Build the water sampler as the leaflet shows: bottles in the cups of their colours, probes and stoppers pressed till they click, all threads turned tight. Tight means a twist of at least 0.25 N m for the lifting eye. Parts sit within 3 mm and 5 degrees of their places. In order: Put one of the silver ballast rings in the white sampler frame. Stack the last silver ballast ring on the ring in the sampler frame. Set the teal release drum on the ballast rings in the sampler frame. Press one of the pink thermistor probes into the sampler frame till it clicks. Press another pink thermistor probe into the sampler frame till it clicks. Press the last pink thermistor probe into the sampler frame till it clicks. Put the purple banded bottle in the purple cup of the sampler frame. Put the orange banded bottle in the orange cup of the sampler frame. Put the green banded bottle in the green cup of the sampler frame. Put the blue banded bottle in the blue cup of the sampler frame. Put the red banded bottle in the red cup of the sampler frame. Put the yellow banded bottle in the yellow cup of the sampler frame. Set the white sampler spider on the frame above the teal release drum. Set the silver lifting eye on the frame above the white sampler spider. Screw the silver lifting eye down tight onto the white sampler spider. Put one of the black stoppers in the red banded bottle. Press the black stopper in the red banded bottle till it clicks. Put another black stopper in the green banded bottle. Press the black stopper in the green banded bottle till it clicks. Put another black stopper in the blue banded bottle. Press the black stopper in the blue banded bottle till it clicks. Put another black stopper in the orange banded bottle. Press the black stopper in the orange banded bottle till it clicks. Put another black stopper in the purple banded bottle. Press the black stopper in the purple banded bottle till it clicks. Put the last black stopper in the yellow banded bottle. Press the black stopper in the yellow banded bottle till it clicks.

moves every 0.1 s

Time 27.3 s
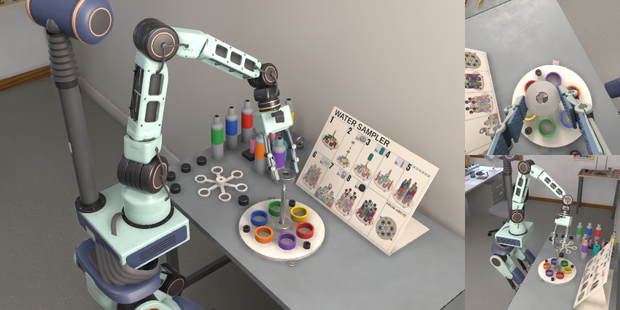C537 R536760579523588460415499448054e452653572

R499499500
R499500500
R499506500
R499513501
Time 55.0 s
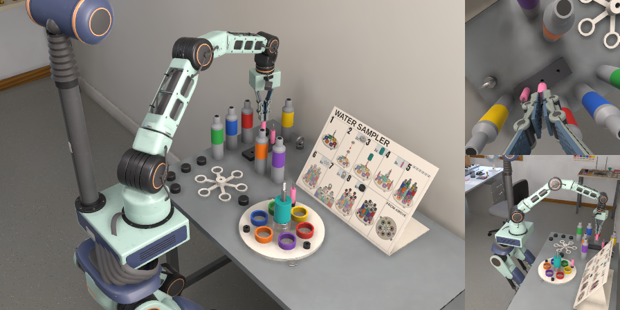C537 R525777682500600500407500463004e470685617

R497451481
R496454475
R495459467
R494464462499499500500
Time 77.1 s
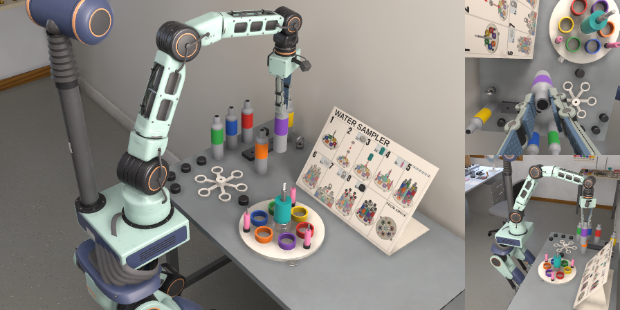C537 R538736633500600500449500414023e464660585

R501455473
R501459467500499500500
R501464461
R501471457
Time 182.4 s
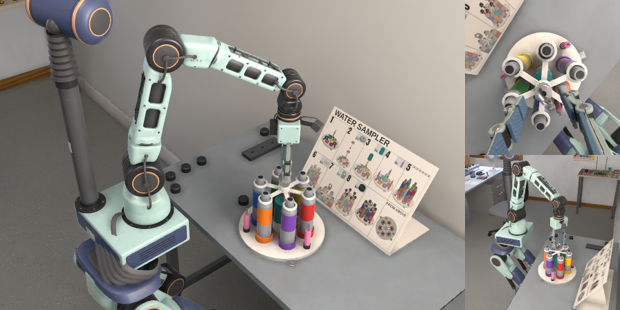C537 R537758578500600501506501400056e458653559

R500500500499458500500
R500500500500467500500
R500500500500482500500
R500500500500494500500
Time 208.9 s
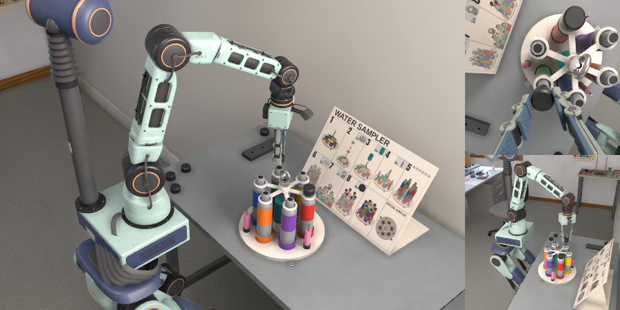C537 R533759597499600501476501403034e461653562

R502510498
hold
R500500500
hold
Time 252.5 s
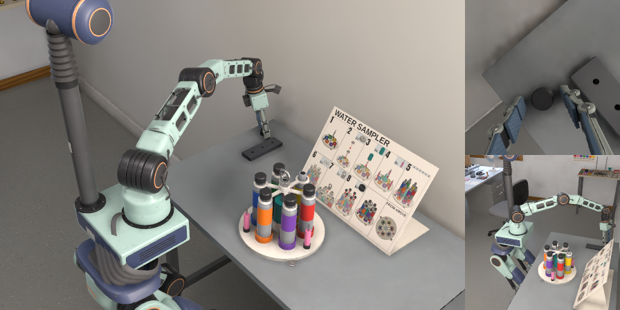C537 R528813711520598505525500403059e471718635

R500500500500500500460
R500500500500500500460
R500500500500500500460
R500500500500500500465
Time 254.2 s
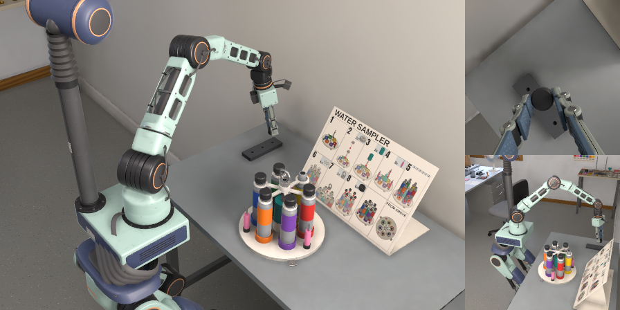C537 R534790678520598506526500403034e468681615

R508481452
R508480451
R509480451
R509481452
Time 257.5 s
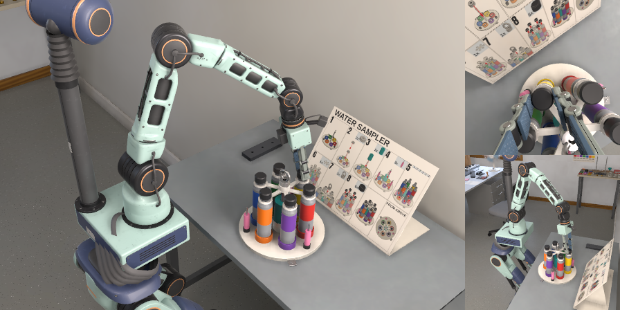C537 R551767589520598506528500404034e462654567

hold
hold
hold
R500499500
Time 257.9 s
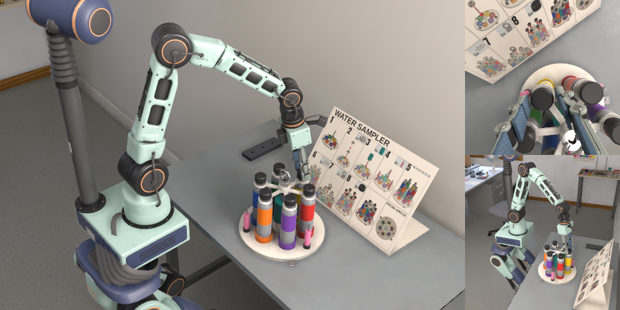C537 R551767589520598506528500404044e462654567

R501492500
R503486501
R504488501
R504494501
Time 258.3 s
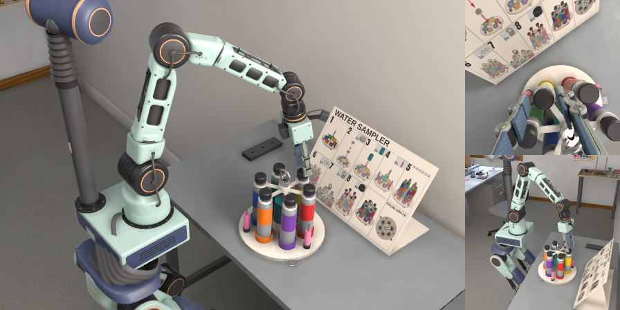C537 R552763589520598506528500404044e461654567

R502498500
hold
hold
R500500500500500500469
hold
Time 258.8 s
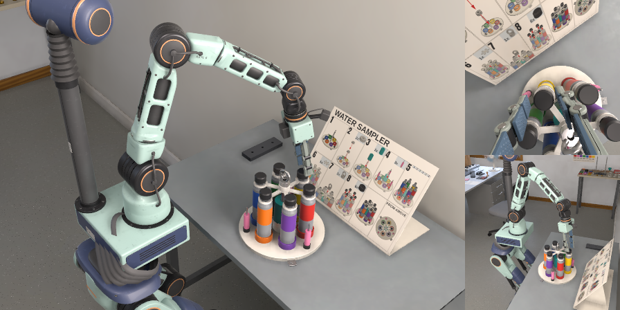C537 R552763589520598506528500404044e461654567

hold
hold
hold
hold
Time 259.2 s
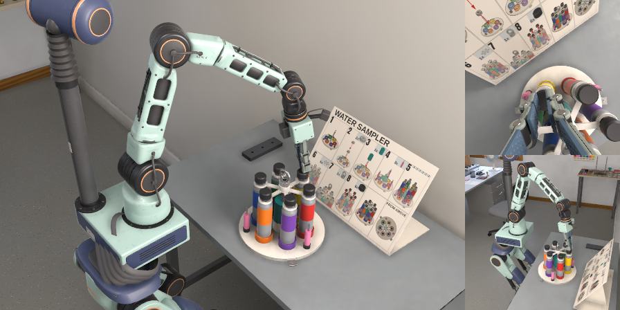C537 R552762589520598506528500404013e461654567

R500502500
R500505500
R500508500
R500510500
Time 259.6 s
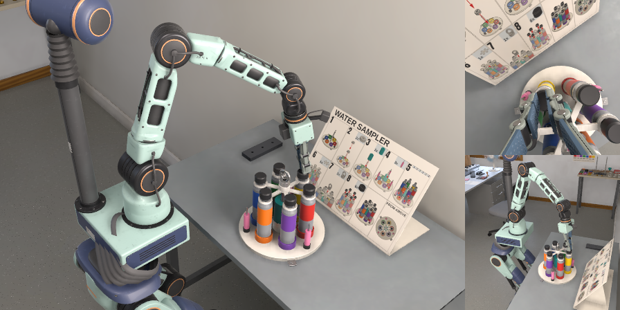C537 R552764589520598506528500404014e461654567

R500513500
R500515500
R500516500
hold
hold
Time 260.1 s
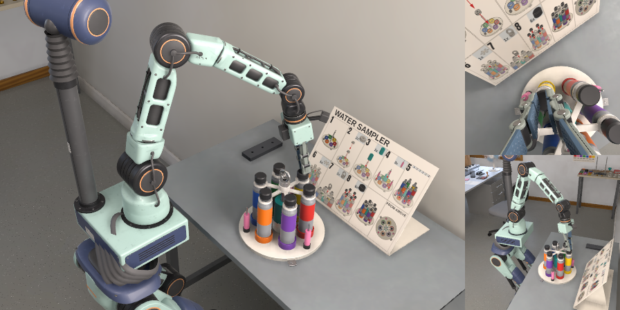C537 R552764589521598507528501404013e462654567

R500497500
R499478500
R498459500500500500500
R492452497500500501540
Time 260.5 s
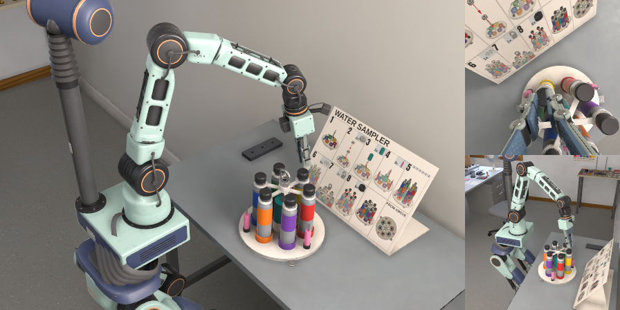C537 R551755589519598506528501404013e458653565

R486453496499500502540
R480454494499500502540
R477462494499500502540
R477474494499500502540
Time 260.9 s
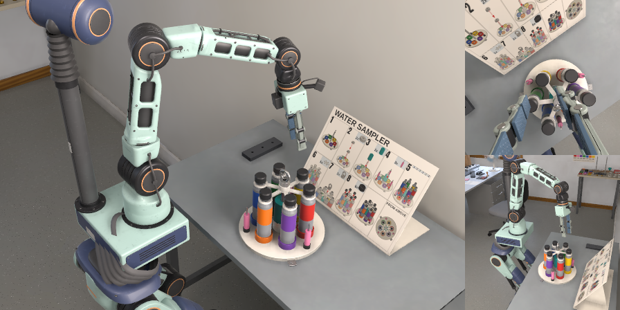C537 R544736587517598506528500404053e448651558

R482489495500500501540
R486499497500500501540
R493503498500500501540
R498501500500500500540
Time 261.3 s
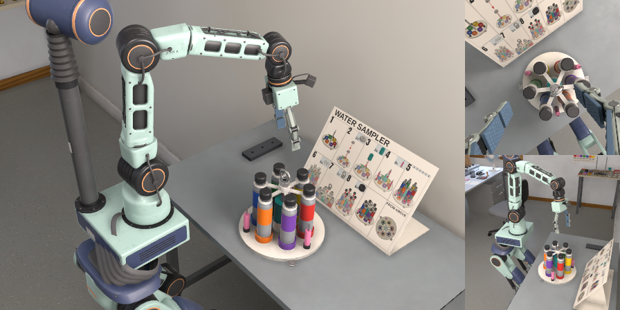C537 R538733585516599505529501404110e443650554

R500500500500500500528
hold
hold
hold
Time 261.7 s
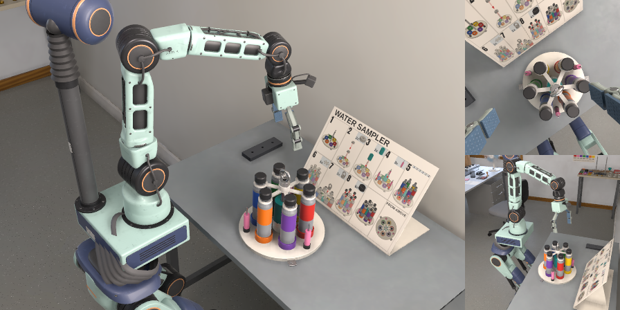C537 R538733585516599505529501404138e443650554

hold
hold
hold
hold
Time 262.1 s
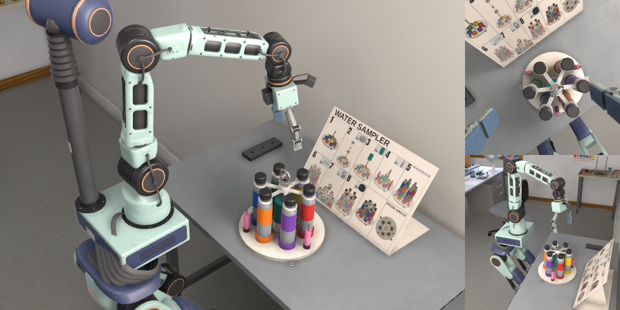C537 R538733585516599505529501404138e443650554

hold
hold
hold
hold
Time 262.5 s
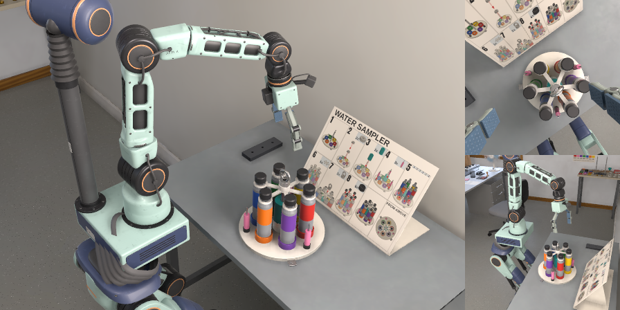C537 R538733585516599505529501404138e443650554

done
